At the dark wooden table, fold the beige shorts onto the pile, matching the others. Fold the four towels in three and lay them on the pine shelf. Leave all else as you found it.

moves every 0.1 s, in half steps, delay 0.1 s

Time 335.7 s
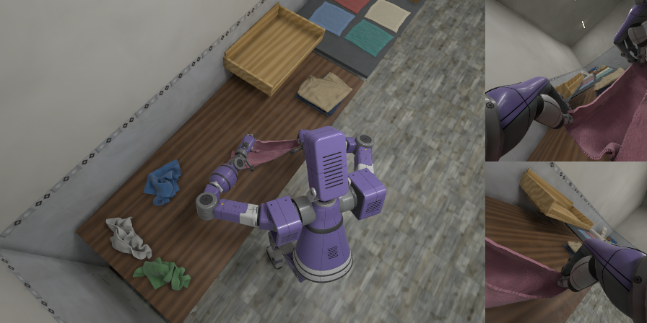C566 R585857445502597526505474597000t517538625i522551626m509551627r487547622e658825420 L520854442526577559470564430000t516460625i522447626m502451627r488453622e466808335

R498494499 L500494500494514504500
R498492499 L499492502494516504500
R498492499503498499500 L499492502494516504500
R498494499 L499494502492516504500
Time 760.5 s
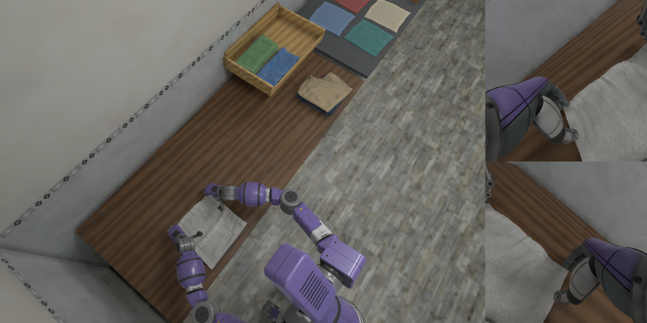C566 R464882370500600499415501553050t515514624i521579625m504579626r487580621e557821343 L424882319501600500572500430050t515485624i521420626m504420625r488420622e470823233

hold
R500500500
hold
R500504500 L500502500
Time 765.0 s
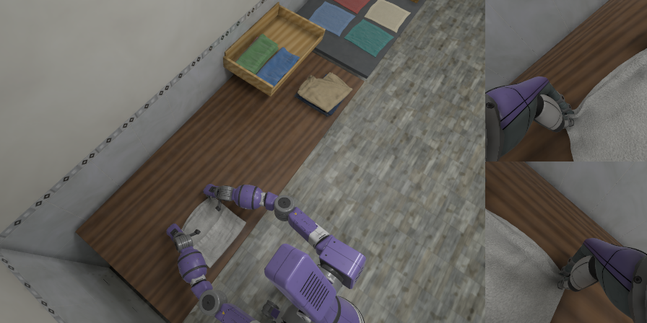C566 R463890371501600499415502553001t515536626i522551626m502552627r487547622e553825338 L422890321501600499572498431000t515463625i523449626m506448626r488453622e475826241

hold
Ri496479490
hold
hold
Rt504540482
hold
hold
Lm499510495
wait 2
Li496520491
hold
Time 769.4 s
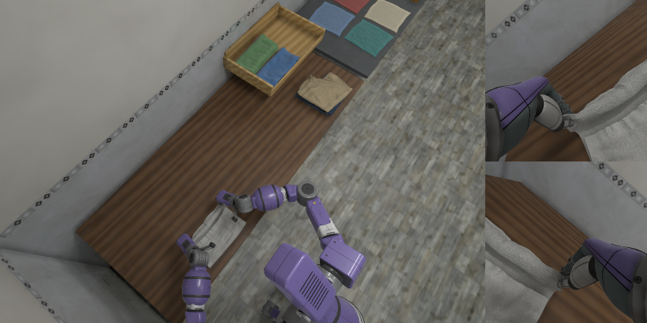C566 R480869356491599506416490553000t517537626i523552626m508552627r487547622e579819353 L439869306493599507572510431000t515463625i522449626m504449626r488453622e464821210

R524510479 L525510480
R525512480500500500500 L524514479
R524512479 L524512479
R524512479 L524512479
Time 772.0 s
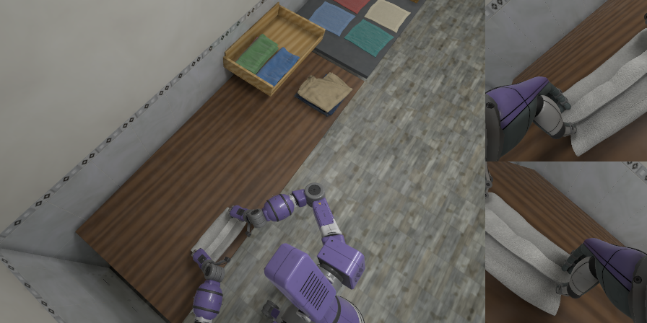C566 R498884340498600501415498553049t515515626i521580626m504580626r486581623e590825354 L457884290498600502572502431051t515486625i521420626m504421626r486420623e466827197

Lr501495499
Li500499500
L500500500499500498500
R500502500499500498500
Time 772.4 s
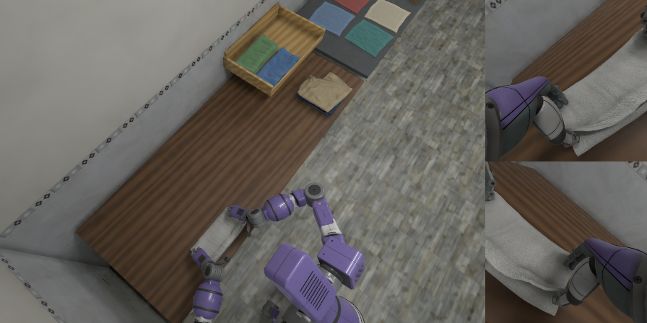C566 R498884340499600501415499553060t515509625i521584626m504584626r487585621e590825354 L458884290499600501572501431060t515491624i521415626m504416625r488415622e466827198

L498500501
hold
L500500500499500498500
hold
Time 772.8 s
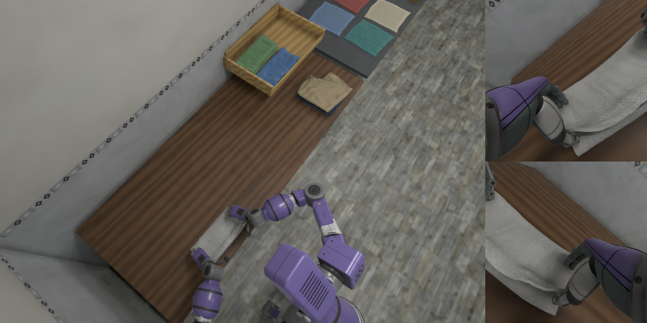C566 R498884340500600500415500553060t515509625i521584626m504585626r487585621e590825354 L457884290500600500572500431060t515491624i521416626m504416625r488415622e466827198

R500500500499500498500
hold
hold
R506498495 L506498495
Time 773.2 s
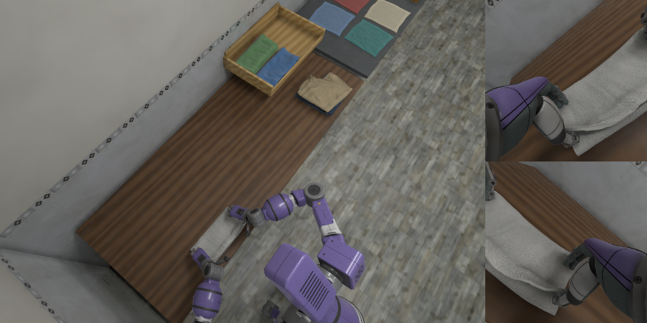C566 R498884340500600500415500553060t515509625i521584626m504585626r487585621e589824354 L457884290500600500572500431060t515491624i521416626m504416625r488415622e466827198

R513496490 L513496490
R514496489 L514498489
R514498489 L515498490
R514498489 L516498488
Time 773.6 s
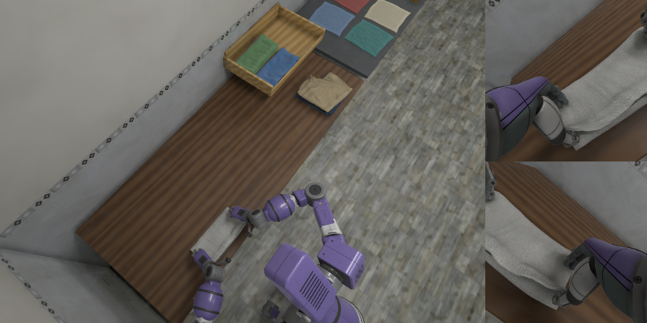C566 R500884338500600500415500553060t515509625i521584626m504585626r487585621e591824354 L460884288500600500572500431060t515491624i521416626m504416625r488415622e466827196

R516496488 L516496488
R513492487 L515492490
R510488487501498502500 L516486495501502502500
R507484487 L516484495
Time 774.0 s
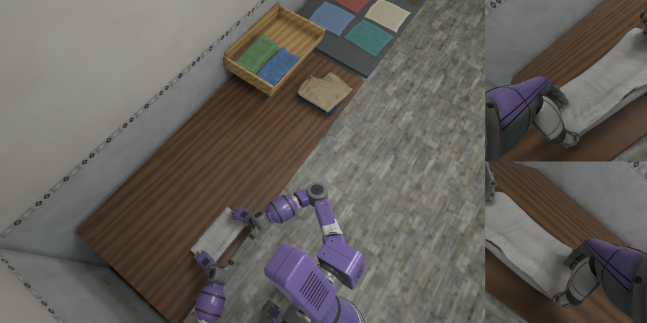C566 R503883336500600500415500553060t515509625i521584626m504585626r487585621e593824354 L463883286500600500572500431060t515491624i521416626m504416625r488415622e467827195

R509484485501498502500 L516484495
R509484485 L518484496500502500500
R507486487 L515486496501502502500e496490498
R504492492 L509492498
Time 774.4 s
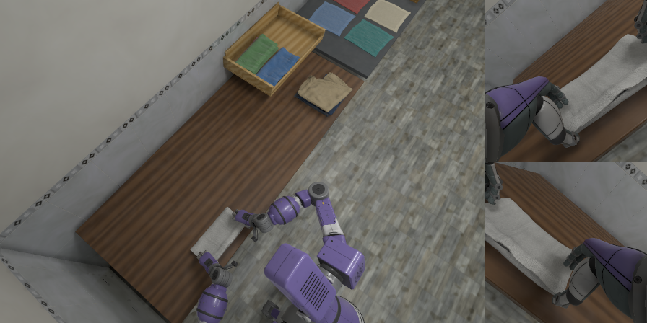C566 R505879333499600501415499552060t515509625i521584626m504585626r487585621e594824354 L467879285499600501571501430060t515491624i521416626m504416625r488415622e466826194

hold
R500498500
hold
R500502497501498502500t500498500i500503500m500502500r500502500 L503500500t500502500i500498500m500497500r500498500
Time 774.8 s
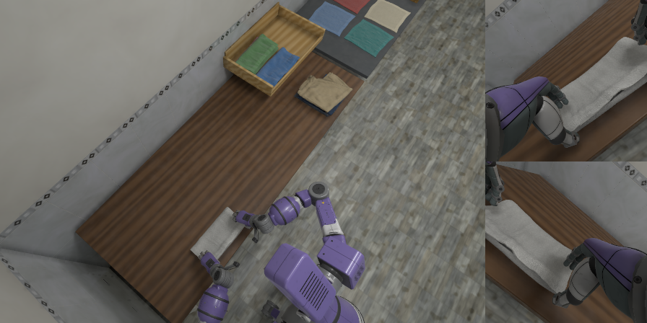C566 R506878332499600501415499552060t515509625i521584626m504585626r487585621e594823355 L468878285498600501571502430060t515491624i521416626m504416625r488415622e466825194

R498508484501496502500t500497500m500503500r500503500e494500499 L515506506501504502500t500503500i500497500r500497500
R494516469501494504500 L525514513502506503500
R492518463501494504500 L530518515504506502500
R494518464502494503500 L530520515504506502500
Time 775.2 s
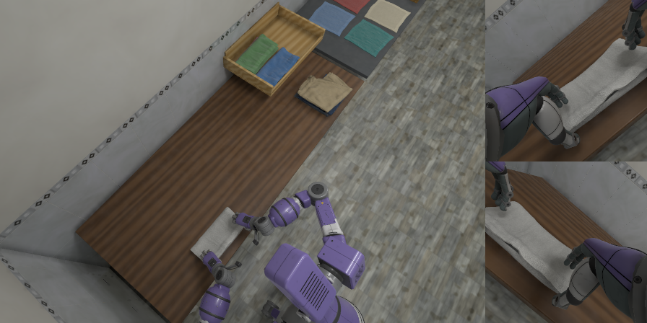C566 R505880327497600501413496549065t515506625i521587626m504587626r487587621e592825354 L472880287497600503569504428065t515493624i521413626m504413625r488412622e467828196

R496518478 L519520508501504502500
R499520493 L507522502
R502522499 L502522499
R502522499 L500520500
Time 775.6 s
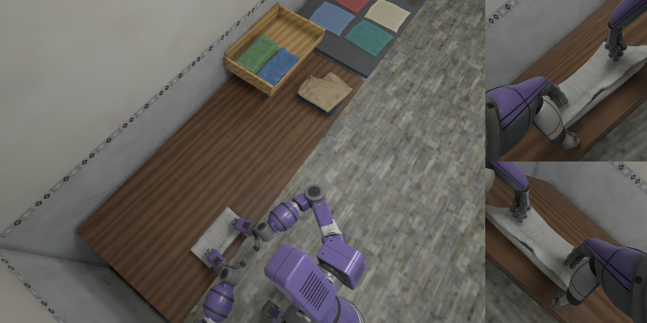C566 R504884323495600503412495547066t515506625i521587626m504587626r487588621e591828353 L475884288497600504567505426065t515494624i521413626m504413625r488412622e468830197

R502522499 L500520500
R503520498 L503520498
R509510493 L511512491
R519504485 L519504485
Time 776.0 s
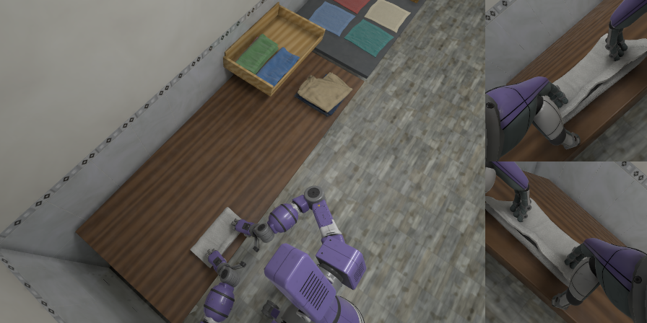C566 R504888323495600503412495547066t515506625i521587626m504587626r487588621e592830352 L475888288497600504567505426066t515494624i521413626m504413625r488412622e469833197

R524502482 L525502480
R525502483e510498503 L525502480e501500489
R525500483 L525502480i500501500e500498490
R522500483 L524500482
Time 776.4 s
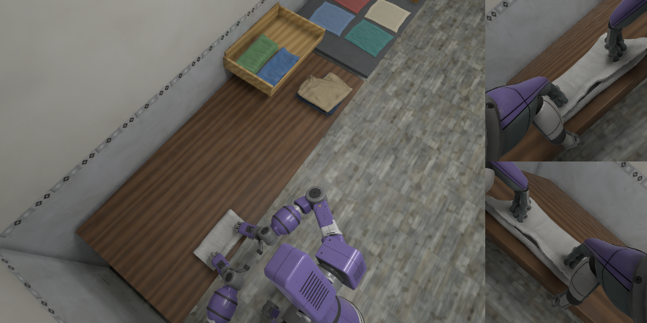C566 R510889319495600503412494547066t515506625i521587626m504588626r487588621e594831352 L481889284496600504567505426066t515494624i521412626m504412625r488412622e469833194

R524502482i500500499m500499499 L524502479
R522500483 L524502482
R522500483 L525500480i500502500
R522502483m501499500 L524500482m500501501
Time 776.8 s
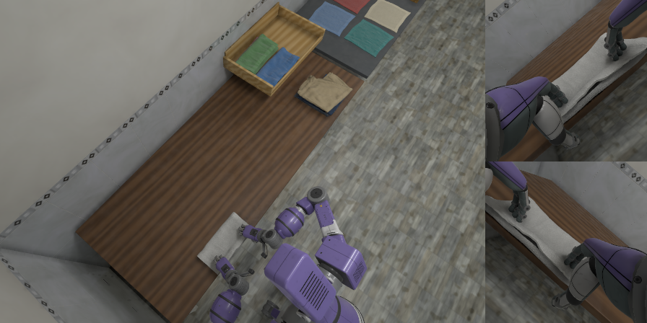C566 R514889316495600503412494547066t515506625i521587625m504588625r487588621e596832351 L485889280496600504567505426066t515494624i521412626m504412625r488412622e470834192

R524500482 L524502482
R522502483501500502500 L524502482501500502500i501501500
R514504489507500512500i500500501 L517506486510500510500
R509508495513500526500m500499501 L508510491520500520500
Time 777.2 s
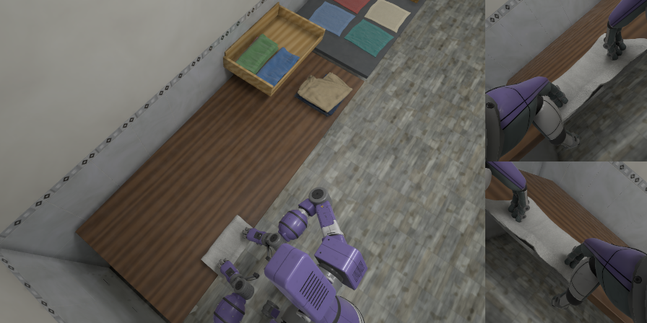C566 R519889312493600504412492547066t515506625i521587625m505587625r487588621e600834350 L491889276494600506567508426066t515494624i521413625m504413626r488412622e472837189

R508508497515500532500e531520488 L505508493526500523500e517520474
R506508495517500532500e527522486 L506510495527500525500m500500499e519520475
R505510496517500532500m499500500e526526482 L505510496527500525500
R505510496517500532500e526528482 L505510493527500525500i499500500
